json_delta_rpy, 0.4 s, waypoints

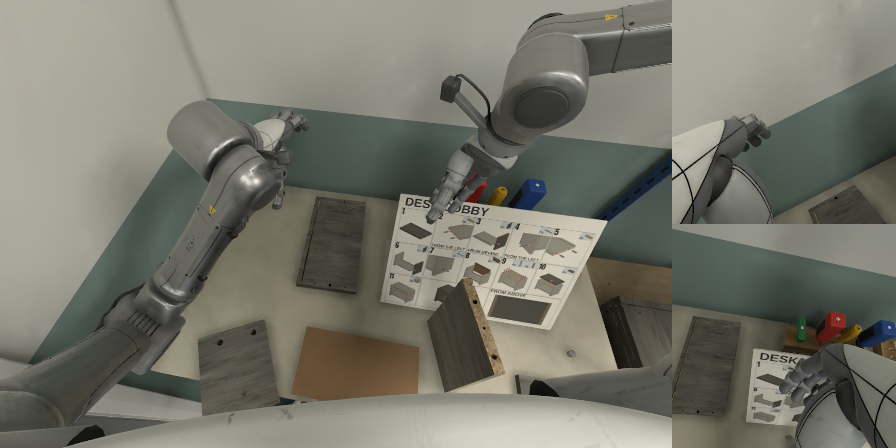R 429 -205 1167, -34 46 -82, 67 -50 -55, 81, tips 11 2 134, 25 100 136, 6 100 135, -11 100 131. L 560 34 1142, 8 -24 -97, -96 24 -14, 104, tips 6 39 115, 25 -142 111, 7 -142 113, -11 -144 108. Base. Head -5 56. Camera 126 -8 1587, 56 -5 -83, -9 -100 0

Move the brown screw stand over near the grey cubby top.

{"right": {"position": {"x": 50.1, "y": -140.1, "z": -23.1}, "rotation": {"roll": -13.3, "pitch": -1.8, "yaw": -17.8}, "grip": 0.78, "thumb": {"thumb_x": 0.4, "thumb_y": 0.0, "thumb_z": 0.0}, "index": {"index_x": 0.0, "index_y": 0.1, "index_z": 0.0}, "middle": {"middle_x": 0.0, "middle_y": 0.1, "middle_z": 0.0}, "ring": {"ring_x": 0.0, "ring_y": 0.1, "ring_z": 0.0}}, "left": {"position": {"x": 0.3, "y": 0.1, "z": -0.2}, "thumb": {"thumb_x": 0.1, "thumb_y": 0.2, "thumb_z": -0.2}, "middle": {"middle_x": 0.0, "middle_y": 0.0, "middle_z": -0.1}, "ring": {"ring_x": 0.1, "ring_y": -0.4, "ring_z": -0.2}}}
